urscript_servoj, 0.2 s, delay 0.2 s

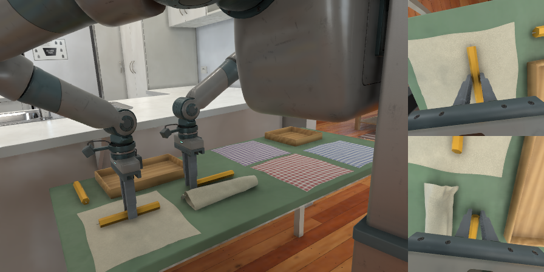R joints 81 21 -119 98 76 -60 2, 542 -82 17, -1 0 -100, 99 -16 -1, 23. L joints 82 31 -121 107 70 -59 -15, 512 156 18, 0 0 -100, 99 -15 0, 24. Torso joints 740. Base. Camera -175 437 413, 75 -61 -25, -64 -76 -5
servoj([1.4118, 0.3610, -2.0758, 1.7039, 1.3208, -1.0415, 0.0384]) # right
rq_move(208) # right
servoj([1.4229, 0.5327, -2.1136, 1.8604, 1.2288, -1.0310, -0.2650]) # left
rq_move(208) # left
set_torso([0.740])
set_base([0.000, 0.000, 0.0000])

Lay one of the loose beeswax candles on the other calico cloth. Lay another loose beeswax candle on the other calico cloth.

servoj([1.4123, 0.3640, -2.0763, 1.7125, 1.3084, -1.0395, 0.0487]) # right
rq_move(178) # right
rq_move(218) # left
set_base([0.000, 0.000, 0.0004])
